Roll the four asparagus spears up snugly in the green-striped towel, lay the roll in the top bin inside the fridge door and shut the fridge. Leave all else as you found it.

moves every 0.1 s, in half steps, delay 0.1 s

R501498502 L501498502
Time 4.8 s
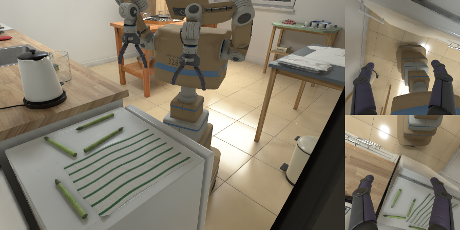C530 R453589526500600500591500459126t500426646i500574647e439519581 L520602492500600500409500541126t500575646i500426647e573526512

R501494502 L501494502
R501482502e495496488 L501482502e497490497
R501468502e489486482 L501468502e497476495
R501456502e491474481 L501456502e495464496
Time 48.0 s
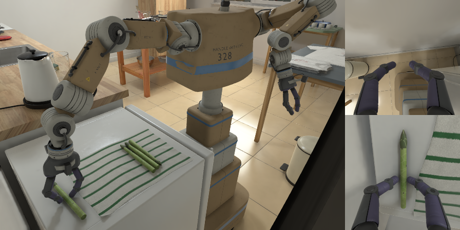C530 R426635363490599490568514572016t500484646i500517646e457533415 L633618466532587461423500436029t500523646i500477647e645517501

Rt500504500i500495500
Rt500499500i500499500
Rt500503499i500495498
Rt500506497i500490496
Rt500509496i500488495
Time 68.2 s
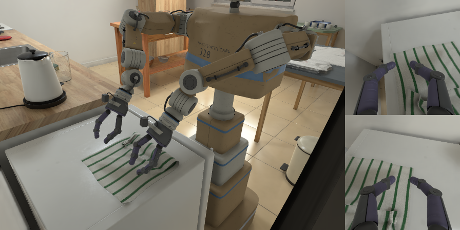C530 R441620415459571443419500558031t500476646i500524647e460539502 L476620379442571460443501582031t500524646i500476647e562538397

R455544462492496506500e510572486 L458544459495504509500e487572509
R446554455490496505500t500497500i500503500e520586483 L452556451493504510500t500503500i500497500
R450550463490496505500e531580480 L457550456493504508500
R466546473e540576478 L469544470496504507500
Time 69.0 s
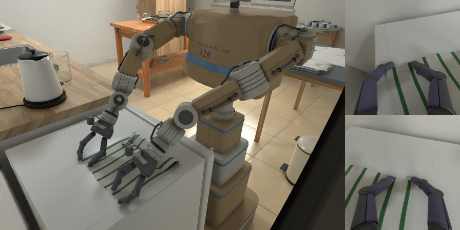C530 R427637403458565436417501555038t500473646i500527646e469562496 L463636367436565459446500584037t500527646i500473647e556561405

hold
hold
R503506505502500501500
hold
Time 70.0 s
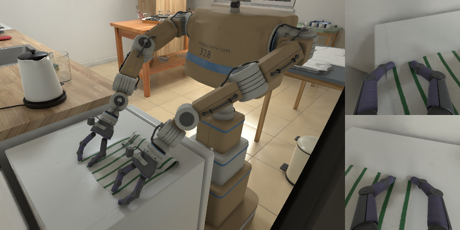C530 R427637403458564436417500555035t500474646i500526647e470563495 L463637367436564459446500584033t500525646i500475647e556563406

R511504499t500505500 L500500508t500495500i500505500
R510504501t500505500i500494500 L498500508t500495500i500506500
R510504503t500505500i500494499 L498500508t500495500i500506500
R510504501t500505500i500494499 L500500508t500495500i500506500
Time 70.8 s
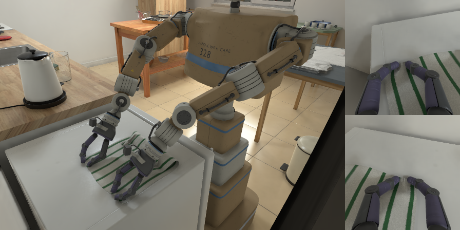C530 R429637401458564436417500555016t500485646i500518646e472564494 L461637368436564459446500584013t500514646i500484647e555563408

R508502502t500504500i500495500 L500500508t500495500i500506499
R510502503t500504500 L500500508t500495500i500506499
R508502502t500504500i500495500 L500500506t500495500i500506499
R508502502t500504500i500495500 L501500504t500495500i500506500
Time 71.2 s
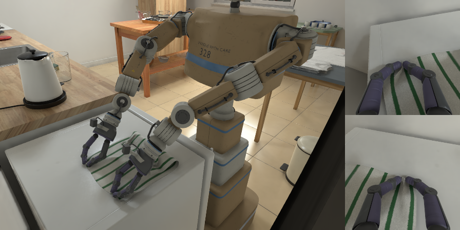C530 R430637401458564436417500555008t500490646i500514647e473564494 L461637370436564459446500584001t500508646i500490647e554563409

Rt500504501i500495500 L503500505t500499499i500502499
Rt500504501i500495500 Lt500489494i500518491
Rt500505500i500494500 Lt500478488i500531482
Rt500505499i500493499 Lt500472483i500539473
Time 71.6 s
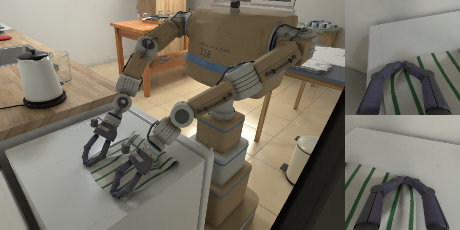C530 R431637400458564436417500555000t500494646i500511647e473564493 L460637370436564459446500584000t500507646i500491647e554564410

Rt500507497i500489496
Rt500518491i500475487
R504500507t500526484i500463476 L505496504
R514482515503500497500t500528481i500460472 L513478514501500498500
R524458524506500495500t500528482 L524454526501500496500
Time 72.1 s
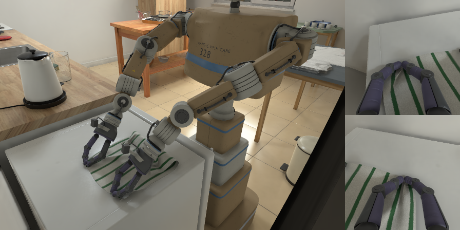C530 R431636400458565436417500555000t500495647i500511648e473564493 L460637370436565459446500584000t500505646i500491647e554563410

R533438530505502497500 L532438532504500495500
R539434536505502497500i500460473 L535434537504500495500
R544432542506502495500 L540434541504498495500
R547430545506504495500 L545430544504496495500
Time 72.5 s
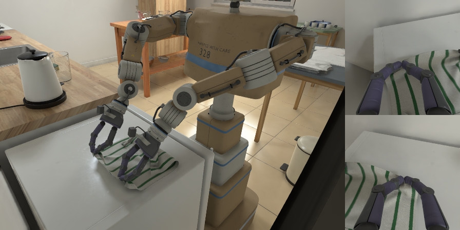C530 R437627406459567439417500556000t500495647i500511648e464550498 L465627376437567460446500584000t500505646i500491647e558551401

R549432547507506496500 L549432547504494493500
R552434550507506496500 L552434550505494491500
R558440558510506493500 L558440558507492490500
R563448562513508491500 L563448564510492488500
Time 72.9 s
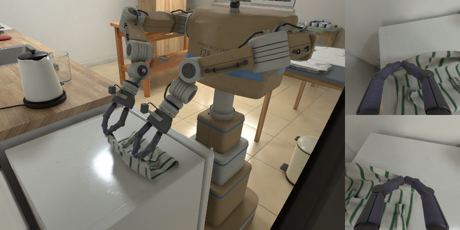C530 R448612417459571443419501559000t500495647i500511648e460537502 L477611387442571460443500582000t500505646i500491647e563538397

R565458565515510490500 L565456565510490486500
R568468566516510488500 L566466565511490484500
R570490566517510486500 L566490567511490482500e487464523
R568514566518508487500e521480485 L566514567514490481500e485458531
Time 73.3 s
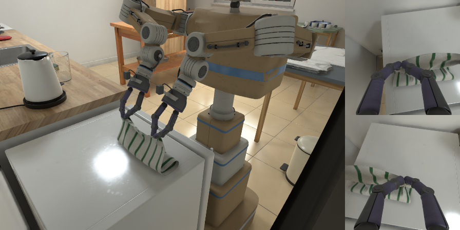C530 R462605430462580453423501563000t500495647i500511648e461528504 L491604401451579463438499579000t500505646i500491647e564529398

R565530563518508487500e526478483 L565532565514492479500e483470530
R561538562519508485500e528480483 L563540562514492479500e481492522
R555544555519508485500e520498483 L557546554514492481500e482500520
R549550547517508486500 L551550548513492483500e480508517
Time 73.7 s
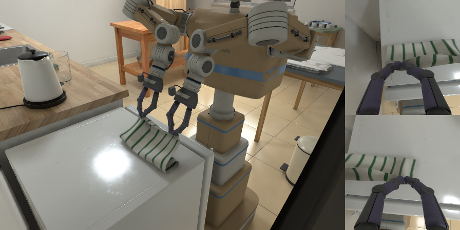C530 R476612443469588465426501568000t500495647i500511648e466523501 L504612414465588469434500575000t500505646i500491647e561523403

R544554542514506487500t500525484i500463476 L544554542513494485500e483522508
R539552538512504489500t500520489i500470483 L539554538512494487500t500475485i500536477
R532550532511504491500t500514493i500478489 L532552532512496489500t500481490i500529484
R524544524509502490500 L524544524509498492500t500487494i500521490
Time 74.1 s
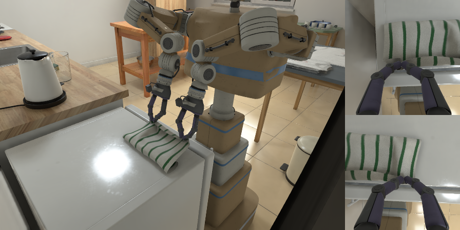C530 R485624452475594475429500571000t500495647i500511648e468528497 L513624423475594475431500572000t500505646i500491647e557527406

R520542518509502492500 L518542518509498492500
R513536514506500493500 L513536514506500493500
R508522509504500495500 L508522509504500495500t500486493
hold
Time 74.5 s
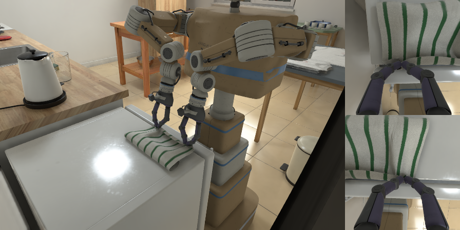C530 R488633456481596481430500571000t500495647i500511648e467535496 L517633426480596480430500571000t500506646i500491647e555534405

hold
hold
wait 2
R500496500 L500498500
hold
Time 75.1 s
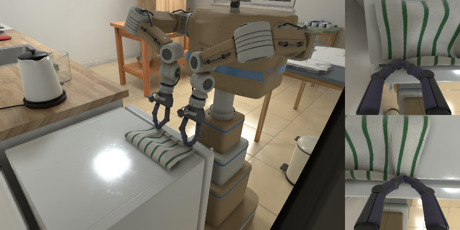C530 R488633456481596481430500572000t500495647i500511648e467536496 L517633426481596481430501571000t500506646i500491647e555535405

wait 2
R501496502t500511494i500481491 L501496502t500489494i500518491
R501494502t500497498i500496496 L501494502t500501498i500505496
Rt500481499i500512498 L501494502t500515500i500490499
R499492502t500477499i500519499 L501492502t500519500i500484500
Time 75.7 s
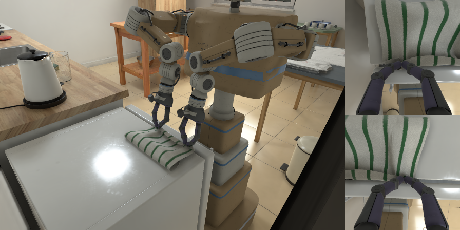C530 R488633456481596481430500572000t500494647i500511648e467536496 L516633426481596481430501571000t500506646i500491647e555534405

R499484502t500479500i500520501 L502484501t500518500i500482501
R502472501t500490500i500512501 L502472501t500509500i500490501
R502452501 L501452502t500502500i500496500
R502442501500504500500i500501500 L501436496499500502500
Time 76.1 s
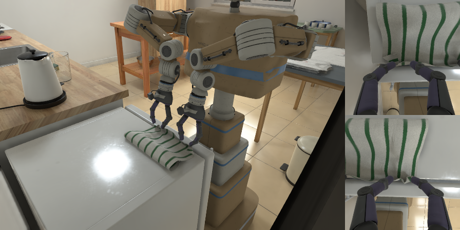C530 R488630455481596481430500572041t500471646i500528646e467533497 L516630426481596481430500571034t500526646i500476647e556532405

R500456494492524498500 L491426468490500512500
R498482485483544493500 L480426440480500519500
R497494480480556490500 L472424423477500522500
R497496480478558489500e505496497 L471424421476500524500
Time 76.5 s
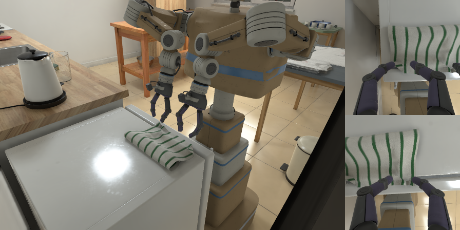C530 R487622454480596479443506582043t500470646i500529647e466529498 L514616420474593474430500571034t500526646i500475647e561522404

R497496480478558489500e512490493 L475424422476502524500
R497494480478556489500e508498494 L475424422474502524500
R497494480478556489500 L474426424474500526500
R497496480477556487500 L475430428476500524500e532478491
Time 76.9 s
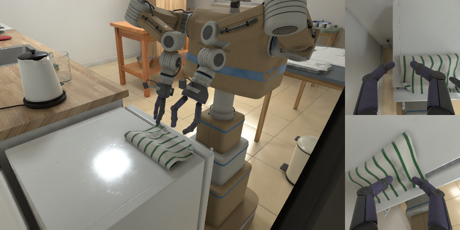C530 R486621449477594473483524596042t500470646i500529647e468528497 L507599402458581460431500572034t500526646i500475647e569515400

R497496482475554486500 L485456458485500514500e521488493
R497494482475554485500 L495482488
R497494482475554485500e503502497
R495496480475556485500e510496493
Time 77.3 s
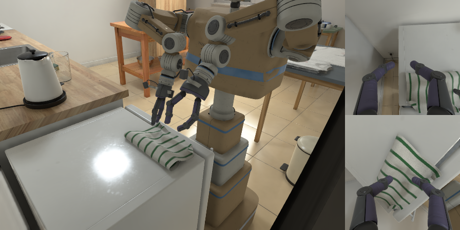C530 R486620444474591467525540588042t500470646i500529647e468531496 L504590391449571451431500572034t500525646i500475647e574511398

R497496480474554482500e506506493 L501498502
R499494481474552482500e499514498
R497494482475552480500e499514498
R497496482473552480500
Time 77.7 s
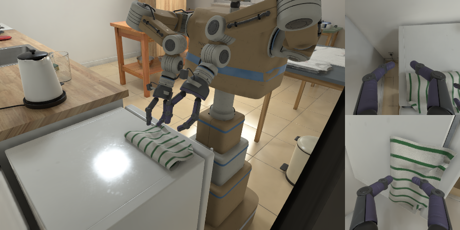C530 R484620439471587461562548562042t500470646i500529647e469532495 L504590391449571451431500572034t500525646i500475647e574511398

R497496482473552480500
R497496482473552478500
R497496480471550477500
R495494480471548477500e502500499
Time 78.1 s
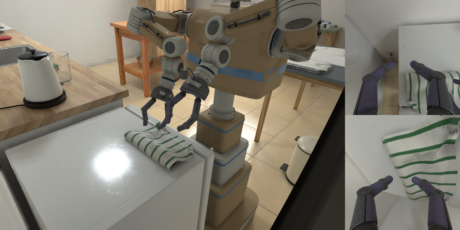C530 R484619435469584456586545524042t500470646i500529647e469535494 L504590391449571451431500572034t500526646i500475647e574511398

R497496482471548477500e505500497
R497494482472548475500e501512496
R497496480470548473500e496522499
R497496480470548473500
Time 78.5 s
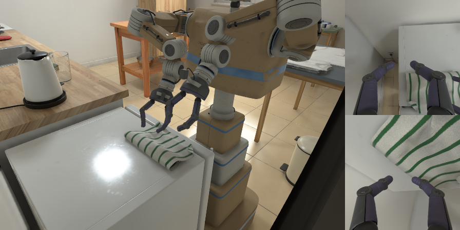C530 R483619430466580450594529483042t500470646i500529647e470537493 L504590391449571451431500572034t500526646i500475647e574511398

R497496482469548472500
R496494484472542475500
R498496491483526487500
R501496498493510496500
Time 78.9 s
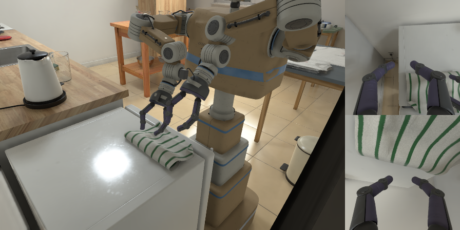C530 R482618426464576446587506451042t500470646i500529647e470542493 L504590391449571451431500572034t500525646i500475647e574511398

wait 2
R501498504
hold
L501496504
hold
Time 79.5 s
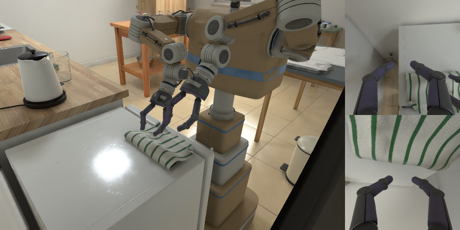C530 R481618425463575445583500444042t500470646i500529647e470542493 L504590391449571451431500572034t500525646i500475647e574511398

L501498504
L501498504
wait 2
B497501501
B488503505
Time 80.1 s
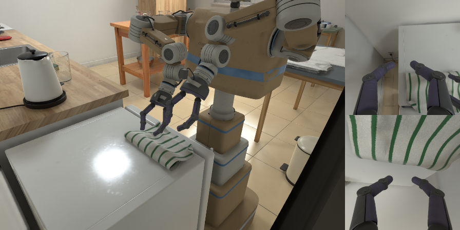C530 R481618425463575445583500444042t500470646i500529647e470542493 L504590392449571451431500572034t500526646i500475647e574511399

B475507511
B463510517
B453513521
B445514525
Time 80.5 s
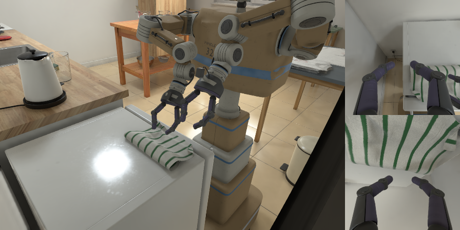C530 R492618427465575444585500447042t500470646i500529647e479542495 L515590395451571449428500570034t500526646i500475647e586511404

B440515527
B438516528
B441516526
B446514524
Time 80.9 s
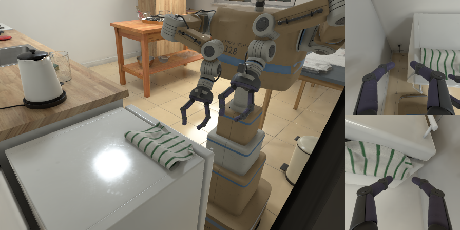C530 R525618436470575441589500454042t500470646i500529647e502542501 L551590406455571445423500563034t500525646i500475647e616511419

B454512520
B464510516
B475507511
B490503505
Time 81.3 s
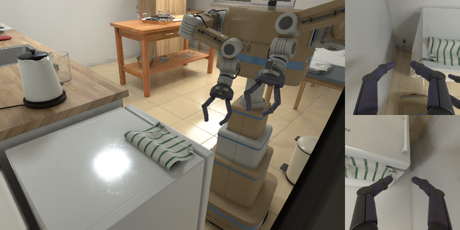C530 R545618443473575439591500459042t500470646i500529647e520543508 L573590414459571443419500559034t500525646i500475647e639512432

hold
hold
hold
hold
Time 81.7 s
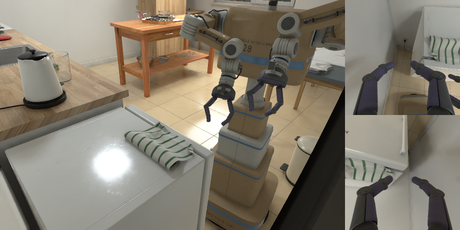C530 R546619443473575440591500459042t500470646i500529647e523543509 L574590414459571443419500558034t500526646i500475647e642512434

hold
hold
hold
hold
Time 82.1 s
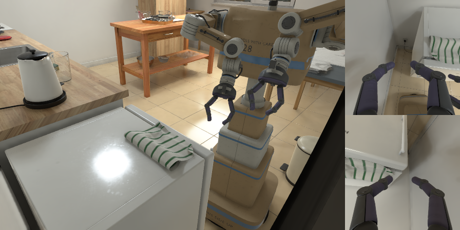C530 R547618443473575439591500460042t500470646i500529647e523542508 L574590415459571443419500559034t500526646i500475647e642511434

hold
R501536504
R501574502
R501594502
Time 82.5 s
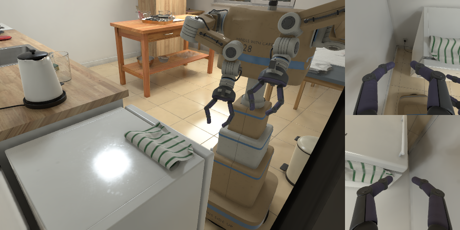C530 R547621443473575439591500459042t500470646i500529647e523544508 L574590415459571443419500559034t500525646i500475647e642511434

R501590504
R501590504498498501500e510554503
R501590504e514550502
R501592504
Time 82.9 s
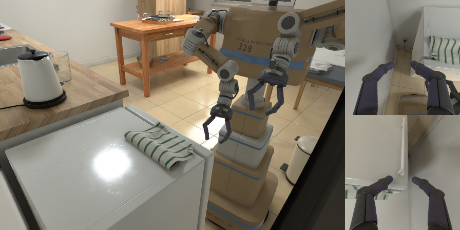C530 R547644443473574439592500460042t500470646i500529647e525558508 L574590415459571443419500559034t500526646i500475647e642511434

R501584504e511564514
R501550502e502544513
R499516504
hold
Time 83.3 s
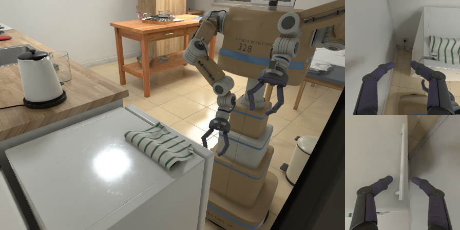C530 R547658443473574439592500460042t500470646i500529647e528569510 L574590415459571443419500559034t500526646i500475647e642511434

hold
R492520483t500505500i500495500
R485540466e521536506
R486544463i500495500e524544511
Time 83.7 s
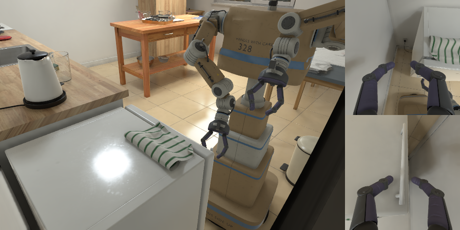C530 R546662441473574439592500460038t500472646i500527647e529571510 L574590415459571443419500559034t500525646i500475647e642511434

R486536471t500505500i500495500e524542511
R491524481i500495500e520532510
R495514488t500504500i500495500e512522508
Rt500504500i500495500e505514506
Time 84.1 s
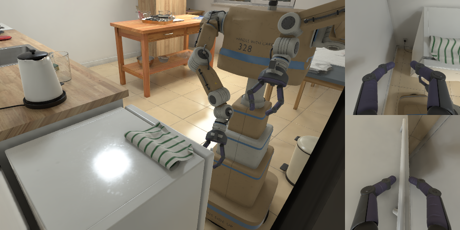C530 R543669435473574439592500460027t500478646i500521647e533579512 L574590415459571443419500559034t500526646i500475647e642511434

Rt500504500i500495500
Rt500504500i500495500
Rt500504500i500495500
Rt500504500i500495500
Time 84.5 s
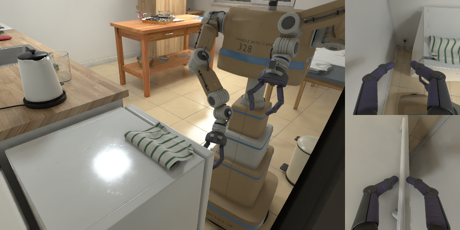C530 R543670434473574439592500460017t500483646i500516647e534581513 L574590415459571443419500559034t500525646i500475647e642511434

R501496504t500504500i500495500
R503498505t500504500i500495500
R502498507t500504500i500495500
R504498507t500504500i500495500
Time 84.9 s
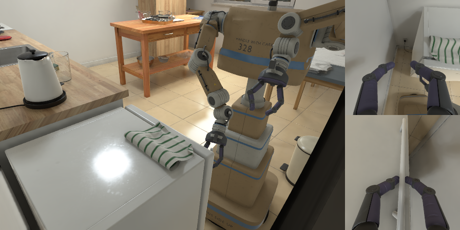C530 R543670435473574439592500460006t500487646i500510647e534581513 L574590415459571443419500559034t500526646i500475647e642512434

R504496507t500499500i500495500
R505498510t500505498i500492496
R507498510t500514493i500481489
R509498513t500523488i500470481
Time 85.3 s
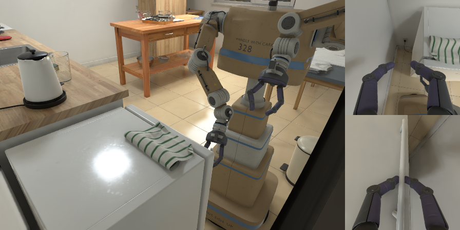C530 R544670435473574438592500460004t500488646i500508647e533581513 L574590415459571443419500559034t500526646i500475647e642512434

R510498515t500528483i500463473
R513496520t500528483i500462472
R517496526t500528483i500461471
R523496529
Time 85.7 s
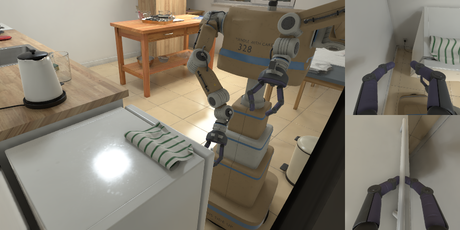C530 R544670436472574438591500460000t500490645i500507646e533581513 L574590414459571443419500558034t500526646i500475647e642511434

R527496537
R529498542
R528498539
R517496526
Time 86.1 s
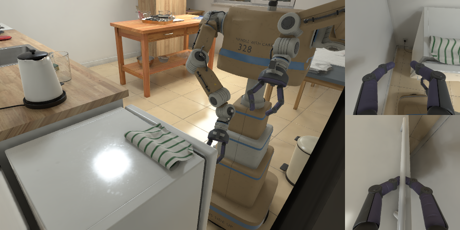C530 R547670440473574438592500460000t500496643i500503645e531581514 L574590415459571443419500559034t500526646i500475647e642511434

Rt500521487i500463472
hold
hold
Rt500519489i500465474
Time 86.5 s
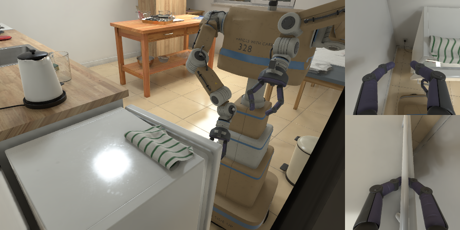C530 R548670442473574439592500460000t500497642i500505646e531581515 L574590415459571443419500558034t500525646i500475647e642512434

Rt500521487i500461471
hold
hold
hold
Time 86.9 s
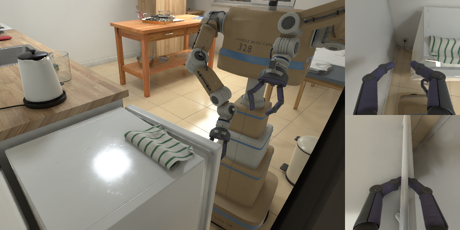C530 R548670442473574439592500460000t500497643i500505646e531581515 L574590415459571443419500559034t500526646i500475647e642512434

hold
Rt500517489i500467476
Rt500511494i500475484
Rt500504497i500484491
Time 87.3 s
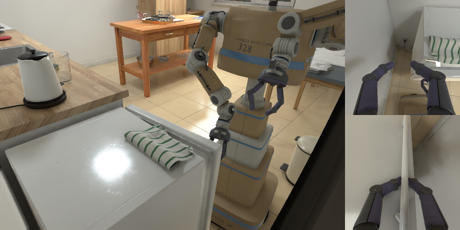C530 R548670442473574439592500460000t500496643i500506646e531581515 L574590415459571443419500559034t500525646i500475647e642512434

Rt500498500i500494496
Rt500495501i500499499
hold
Rt500497501
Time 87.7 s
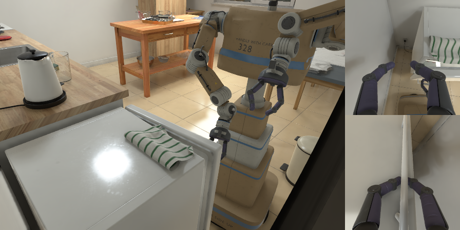C530 R548670442473574439592500460000t500493643i500506646e531581515 L574590415459571443419500559034t500526646i500475647e642512434

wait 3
Rt500499501i500498499
Rt500500501
hold
hold
Ri500497499
Rt500505498i500491496
Rt500515492i500476485
Rt500518490i500472482
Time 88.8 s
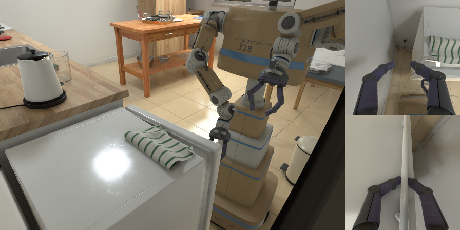C530 R548670442473574439592500460000t500492644i500505646e531581515 L574590415459571443419500559034t500525646i500475647e642512434

Rt500511494i500481489
Rt500496502i500503502
Rt500495502
Ri500503502
hold
Ri500500501
Rt500495501i500500499 B498500500
